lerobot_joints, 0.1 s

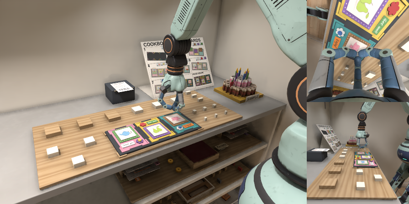R joints 13 29 114 2 30 1, 421 -101 74, 0 -1 -100, 97 -26 0, 7, tips 0 -12 133, 9 5 133, -11 6 134. Torso joints 280. Base. Camera -33 477 460, 63 -64 -44, -71 -71 2
{"j1.pos": 12.5, "j2.pos": 28.7, "j3.pos": 113.9, "j4.pos": 2.1, "j5.pos": 30.2, "j6.pos": 0.8, "grip.pos": 5, "thumb_x.pos": 0.0, "thumb_y.pos": -11.6, "thumb_z.pos": 133.0, "index_x.pos": 8.9, "index_y.pos": 4.8, "index_z.pos": 133.0, "middle_x.pos": -10.6, "middle_y.pos": 5.9, "middle_z.pos": 133.6, "t1.pos": 280.0, "forward.pos": 0.0, "left.pos": 0.0, "turn_left.pos": 0.0}

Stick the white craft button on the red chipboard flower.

{"j1.pos": 6.7, "j2.pos": 30.2, "j3.pos": 110.4, "j4.pos": 1.4, "j5.pos": 32.0, "j6.pos": 7.2, "grip.pos": 0, "thumb_x.pos": 0.0, "thumb_y.pos": -6.6, "thumb_z.pos": 130.1, "index_x.pos": 1.9, "index_y.pos": 1.8, "index_z.pos": 128.9, "middle_x.pos": -3.6, "middle_y.pos": 1.9, "middle_z.pos": 128.6, "t1.pos": 280.0, "forward.pos": 0.0, "left.pos": 0.0, "turn_left.pos": 0.0}
